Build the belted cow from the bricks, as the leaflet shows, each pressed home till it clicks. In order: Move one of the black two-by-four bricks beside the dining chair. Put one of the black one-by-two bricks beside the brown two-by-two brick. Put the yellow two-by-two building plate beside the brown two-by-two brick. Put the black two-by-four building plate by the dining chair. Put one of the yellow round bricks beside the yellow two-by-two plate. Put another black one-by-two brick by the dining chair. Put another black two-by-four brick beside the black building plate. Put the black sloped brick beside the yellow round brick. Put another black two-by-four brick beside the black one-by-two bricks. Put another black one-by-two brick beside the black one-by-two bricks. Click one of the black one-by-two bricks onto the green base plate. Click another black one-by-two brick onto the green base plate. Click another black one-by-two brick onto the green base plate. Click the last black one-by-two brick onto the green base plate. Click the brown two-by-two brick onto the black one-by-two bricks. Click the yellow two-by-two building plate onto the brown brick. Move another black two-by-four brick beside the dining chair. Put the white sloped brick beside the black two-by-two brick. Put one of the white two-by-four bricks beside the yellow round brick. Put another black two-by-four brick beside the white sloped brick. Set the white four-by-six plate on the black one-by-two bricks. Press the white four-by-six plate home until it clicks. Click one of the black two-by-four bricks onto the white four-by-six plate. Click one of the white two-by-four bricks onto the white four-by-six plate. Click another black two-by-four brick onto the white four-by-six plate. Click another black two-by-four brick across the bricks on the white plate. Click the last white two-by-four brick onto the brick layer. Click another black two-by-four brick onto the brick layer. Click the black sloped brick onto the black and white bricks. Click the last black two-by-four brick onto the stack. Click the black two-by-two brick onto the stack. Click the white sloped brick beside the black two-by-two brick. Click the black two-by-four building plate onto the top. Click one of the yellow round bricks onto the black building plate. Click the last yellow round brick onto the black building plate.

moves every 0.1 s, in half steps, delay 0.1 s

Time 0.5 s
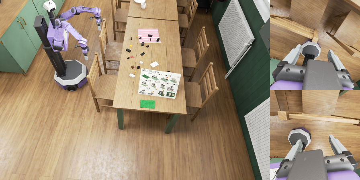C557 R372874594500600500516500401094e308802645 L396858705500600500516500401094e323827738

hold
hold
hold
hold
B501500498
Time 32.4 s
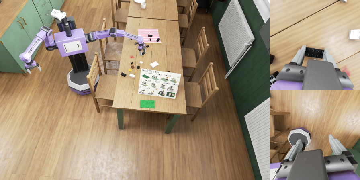C557 R248873534500600500407500464094e282801608 L538920660526594477434500425063e444844667

L474420455500494500500
L453434420500488500500
L437458392500484500500
L428480376500482500500
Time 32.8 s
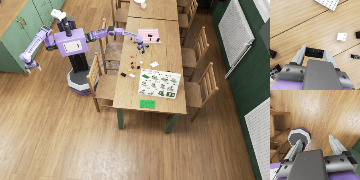C557 R248873534500600500407500464094e282801608 L534909653527594478437500423063e440836663

L425494369501480502500
L423500366500480503500e434462402
L423502366500480503500
L421502364498482501500
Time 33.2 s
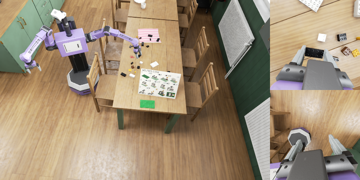C557 R248873534500600500407500464094e282802608 L521908630529594482447500415063e427825645

L423502366500482500500
L423502366500480500500
L423502366500480500500
L423502366500480500500
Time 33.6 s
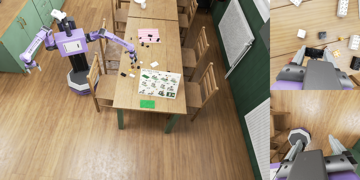C557 R248873534500600500407500464094e282802608 L511908612531594484455500411063e419823635

L423502366500480500500e426520418
L423502366500480500500e427528422
L421504364498480501500e431534427
L421504364498482501500
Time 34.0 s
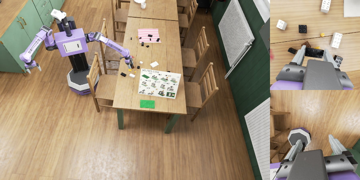C557 R248873534500600500407500464094e282801608 L497908588533594489466500406063e405827620

L421502364498482501500
L423502366500482500500
L423502366500480500500
L427506372500482500500
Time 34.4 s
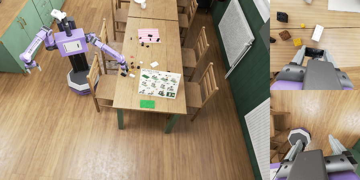C557 R248873534500600500407500464094e282801608 L485909567533594492476500403063e396833611

L435512386500484500500
L450520413498486501500
L466530441
L479538466
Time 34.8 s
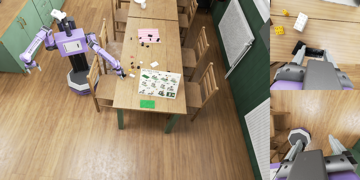C557 R248874533500600500407500464094e282801608 L477911553534594495483500401063e394839607

L490544483500498500500
L496546491
L499546496
L500540500e498524491
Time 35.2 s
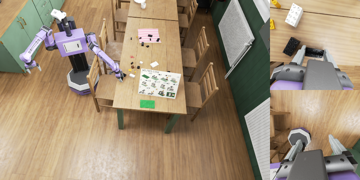C557 R248873534500600500407500464094e282801608 L475918550534594495485500401063e395845605

hold
hold
hold
L500502500
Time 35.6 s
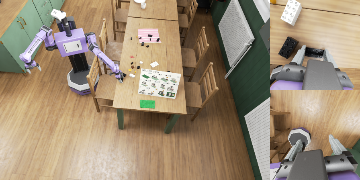C557 R248873534500600500407500464094e282801608 L475921550534594495485500401063e394847604

hold
hold
L500500500
L500500500500500500513
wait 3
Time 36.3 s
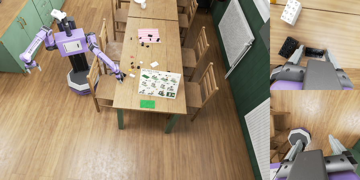C557 R248873534500600500407500464094e282801608 L475921550534594495485500401076e394847604

L500494500
L500470500
L502442506
L509426538500496500500
L516430578500492503500
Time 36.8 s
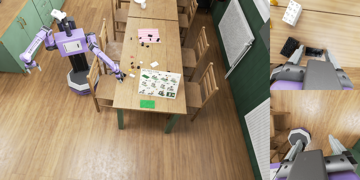C557 R248873533500600500407500464094e282801608 L475918550534594495485500401076e394845605

L524452617500488503500
L528474639501486504460e481436529
L531492652501486504500
L530498655501486504500
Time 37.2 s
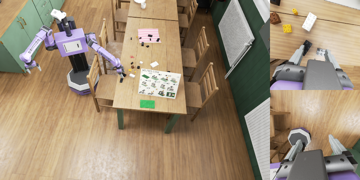C557 R248873534500600500407500464094e282801608 L479909567533594496490499400043e391833610

L531500656502486503500
L531500656502486503500
L531500656502486503500e521462534
L533500655501486504500e526464538
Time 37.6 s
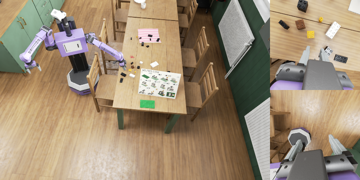C557 R248873534500600500407500464094e282801608 L483909588532595499497500400036e392827614

L532502653500486503500
L532502653500486503500
L530502655500484503500
L531500656501484504500
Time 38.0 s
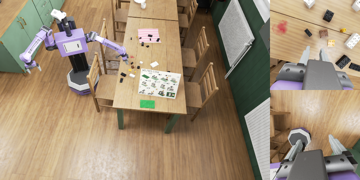C557 R248873534500600500407500464094e282801608 L489909615530595501505499400036e398820623

L531500656501484504500e550480550
L532500653501486504500e551486552
L530502655501486504500
L532500653501486502500
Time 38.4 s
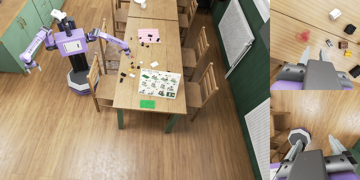C557 R248873534500600500407500464094e282801608 L494909636528596503512499401036e404817629

L530500655501486502500
L532500653501486502500
L532500653500486503500
L531502656501486504500e561510569
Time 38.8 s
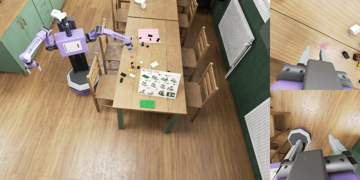C557 R248873534500600500407500464094e282802608 L499909659526596505519499402036e413816639

L530502655500486503500
L530502655500484503500
L532500653500484503500
L532500653500486503500
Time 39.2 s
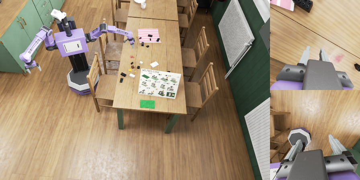C557 R248873534500600500407500464094e282801608 L504909683523597506527499404036e422817651

L532500653500486503500
L530502655500486503500
L530502655501486502500
L530502655501486502500e550566585
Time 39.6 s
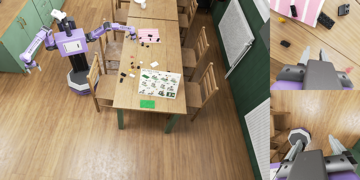C557 R248873534500600500407500464094e282801608 L509909707521598507534499406036e431822665

L533500655501486502500e549580583
L532502651500486503500e549598583
L528508629500488503500e542600576
L521514602500490500500e532588566
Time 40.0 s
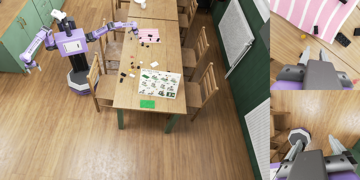C557 R248873534500600500407500464094e282801608 L514909731519598508542500409036e439833678

L514514562500494500500
L507508532
hold
L501500504502500499500
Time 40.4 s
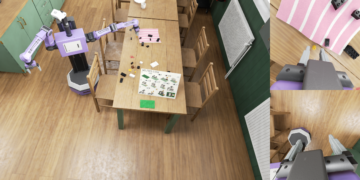C557 R248873534500600500407500464094e282802608 L517911744517598508545500411036e442845687

hold
hold
L500518497500500500495
L498534494
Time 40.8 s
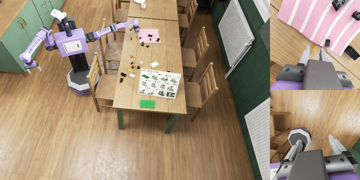C557 R248873534500600500407500464094e282802608 L517912744518598509545500411036e443845687

L496550495
L499552498
L499538498
L500520500
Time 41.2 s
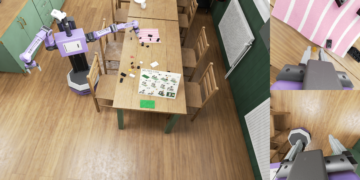C557 R248873534500600500407500464094e282802608 L517919744518598509545500411031e443847687

hold
hold
hold
L500500500500500500469
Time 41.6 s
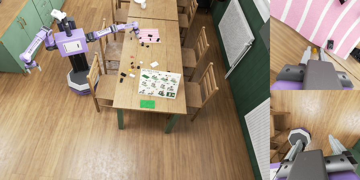C557 R248873534500600500407500464094e282802608 L517920744518598509545500411031e443847687

hold
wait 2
L499486498
L499458496
L494440472500502500500
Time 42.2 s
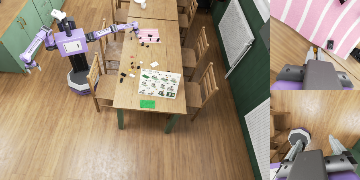C557 R248873534500600500407500464094e282802608 L517920744518598509545500411014e443847687

L488440434500504500500
L480458396500508500500
L474478367501510502500
L471492354501510502500e471438384
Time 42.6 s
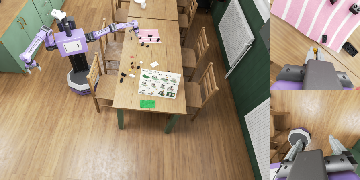C557 R248873534500600500407500464094e282802608 L515912737519598509544500410014e442839680

L471500350500510503500e468450387
L471504350498510501500e464458392
L471504350498512501500e459464398
L471504350498512501500
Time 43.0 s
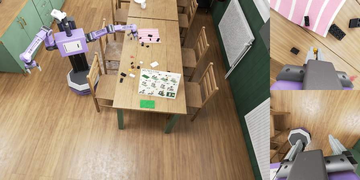C557 R248873534500600500407500464094e282801608 L511911714519598508539500408014e437830662

L471504350498512501500
L471504350498510501500
L472504351498510501500
L472504351500510500500e445490419
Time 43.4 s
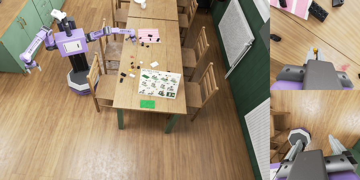C557 R248873534500600500407500464094e282801608 L506911688519598507533500406014e427824645

L472504351500512500500e444496422
L472502351500512500500e444500425
L472502351498512501500e444502432
L472502351498510501500
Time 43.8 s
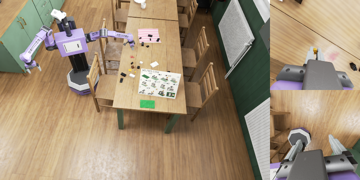C557 R248873534500600500407500464094e282801608 L502912665520598506527500404014e418824633

L470504353498510501500
L472504351498510501500
L472504351500512500500
L472502351500512500500e453518450
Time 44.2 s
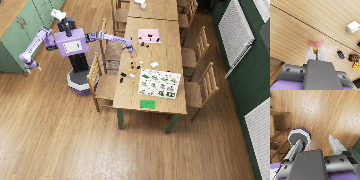C557 R248873534500600500407500464094e282801608 L497912642520598504522500402014e410825624

L470502353500512500500e454524452
L472502351498510501500e459526455
L472504351498510501500
L473504353498510501500
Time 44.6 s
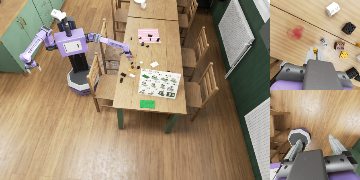C557 R248874534500600500407500464094e282802608 L493913622520598504517500401014e404828618

L472504351500512500500
L472504359500510500500
L475508372500510500500e485536474
L480514396
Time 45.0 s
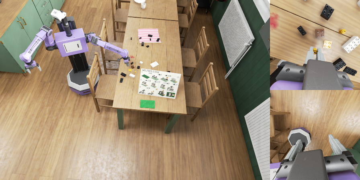C557 R248873534500600500407500464094e282801608 L488913597520598503511501401014e400833612

L485526426498506501500
L492534456
L496540478
L497536490
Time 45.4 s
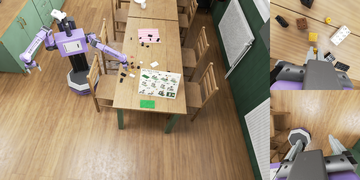C557 R248873533500600500407500464094e282802608 L486916585520598502508500400014e400837610

hold
hold
L500506500
hold
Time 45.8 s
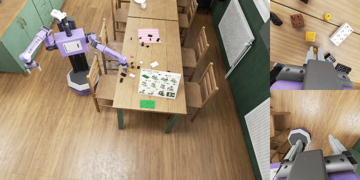C557 R247873534500600500407500464094e282802608 L486920584520598501508500400014e400839610

hold
hold
L501504502500500500513
hold
hold
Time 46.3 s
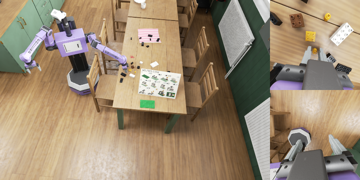C557 R248874534500600500407500464094e282802608 L486921584520598501507500400027e400839610

L500498500
L500492500
L500470500
L502444506500500500508
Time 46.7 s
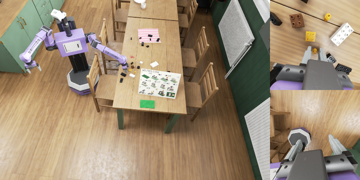C557 R248873534500600500407500464094e282802608 L486920584520598501507500400027e400839610

L510428537502496499500e491464514
L519428573500492497500e493458520
L530450610500488497500e501462522
L536474633500486497500
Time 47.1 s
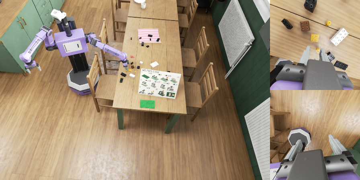C557 R247873533500600500407500464094e282801608 L488910590521598502510500400035e399835612

L540492645500486497500
L540500647502484496500
L541500649502484496500
L541500649502484496500e538486531
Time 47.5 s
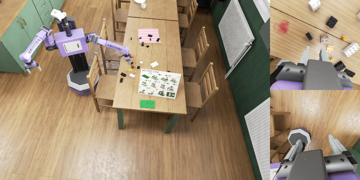C557 R248873534500600500407500464094e282801608 L494909612522597504517500402035e402829616

L541500649502484496500
L541500649502484496500
L541500649501484494500
L539500650502484496500
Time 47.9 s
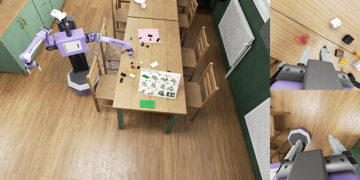C557 R248873534500600500407500464094e282801608 L501908638524597506527500404035e410826623

L539502650502484496500e556500548
L539502650502484496500e557506550
L541502649504484495500
L541500649504484495500
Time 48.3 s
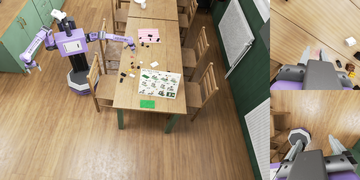C557 R248873534500600500407500464094e282802608 L508909661525596509535500406035e419826631

L541498649504484495500
L539500650502484496500
L541500649502484496500
L541502649502484496500e558526579
